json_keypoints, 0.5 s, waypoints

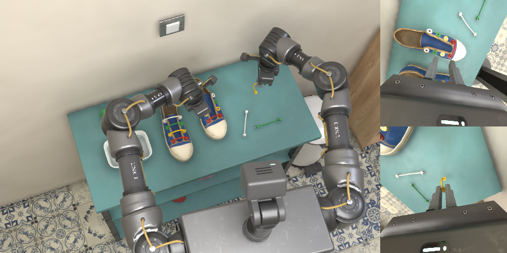R 646 -250 907, -2 8 -100, 96 -26 -4, 10. L 575 -15 941, 7 -30 -95, -97 -24 0, 28. Base. Camera -175 261 2674, 37 -11 -92, -23 -97 3
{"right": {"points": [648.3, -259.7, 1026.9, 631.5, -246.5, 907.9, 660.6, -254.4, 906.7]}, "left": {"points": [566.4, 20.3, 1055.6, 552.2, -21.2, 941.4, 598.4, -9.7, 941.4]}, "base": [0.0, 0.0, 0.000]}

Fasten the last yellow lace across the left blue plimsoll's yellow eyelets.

{"right": {"points": [625.7, -191.6, 1100.6, 603.7, -140.7, 993.7, 623.6, -139.1, 992.2]}, "left": {"points": [566.7, 20.4, 1056.0, 552.6, -21.2, 941.8, 598.8, -9.7, 941.9]}, "base": [0.1, 0.0, 0.000]}
